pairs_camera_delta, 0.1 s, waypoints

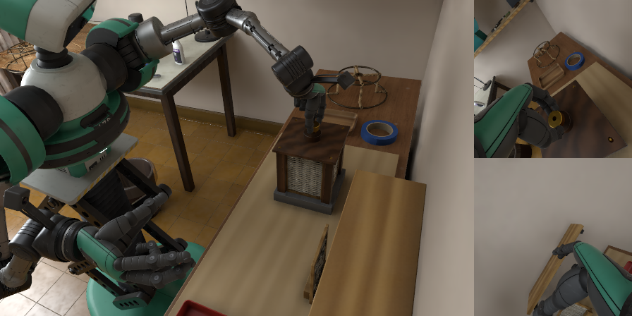R -95 100 509, 90 -38 19, 40 62 -67, 96, tips 15 -12 123, 23 106 124, 6 106 125, -10 40 67, -22 39 60. L 186 -84 872, 10 78 62, -45 59 -67, 25, tips 15 -26 124, 23 -66 125, 6 -66 125, -10 -42 58, -21 -41 53. Base. Camera 1533, -10 -77 -63

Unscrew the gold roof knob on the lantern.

R: position x=+0 y=+0 z=+0 rotation rx=+0.0 ry=+0.0 rz=+0.0 thumb thumb_x=+0 thumb_y=+0 thumb_z=+0 index index_x=+0 index_y=+0 index_z=+0 middle middle_x=+0 middle_y=+0 middle_z=+0 ring ring_x=+0 ring_y=+0 ring_z=+0 little little_x=+0 little_y=+1 little_z=+1 | L: position x=+0 y=-1 z=-1 rotation rx=-0.4 ry=-10.6 rz=-8.5 grip=-15 thumb thumb_x=+1 thumb_y=-5 thumb_z=-1 index index_x=+0 index_y=+3 index_z=+0 middle middle_x=+0 middle_y=+2 middle_z=-1 ring ring_x=+0 ring_y=+0 ring_z=+0 little little_x=+0 little_y=+0 little_z=+0 | base forward=+0 left=+0 turn_left=-0.1
